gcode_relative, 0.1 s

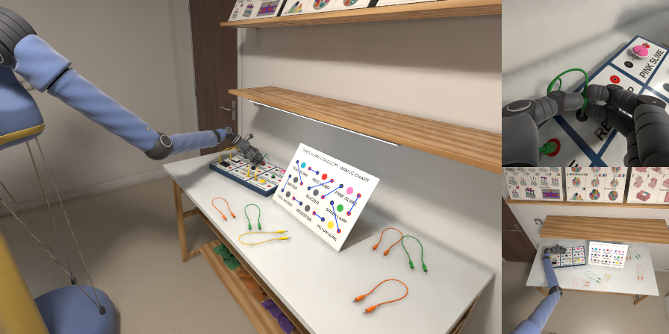R 871 -842 52, 16 -75 -64, -98 -20 0, 2, tips 0 -14 159, 15 10 160, -15 10 160. Base. Camera -559 -1193 691, 87 25 -42, 28 -96 1

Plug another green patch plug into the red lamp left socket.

G91 G1 X-0.6 Y1.6 Z1.1 A-0.1 B0.5 C-0.1 S0.0
